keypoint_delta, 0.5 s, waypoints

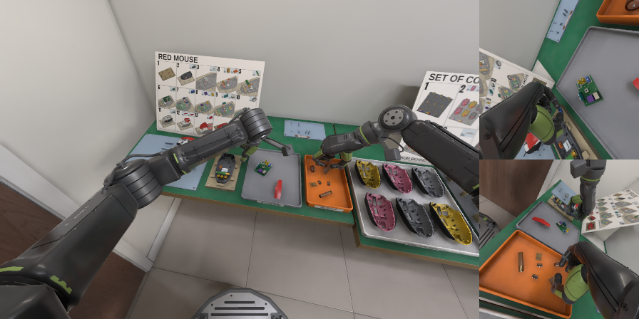R 282 479 396, 1 100 0, -96 1 27, 6, tips 17 32 107, 18 62 108, 6 44 74, -10 40 66, -22 39 60. L 16 484 446, -36 93 -2, -36 -16 -92, 2, tips 17 -34 106, 18 -58 107, 7 -44 68, -10 -41 60, -21 -40 54. Base. Head 0 48. Camera 522, 0 74 67, 100 0 0

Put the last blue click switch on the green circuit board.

R499500500496499501505499499t500500500i500499500m500500500r500500500l500500500 L562509507501502512501501503t500497499i500503499m500500500r500500500l501500500 B500501500 E499500
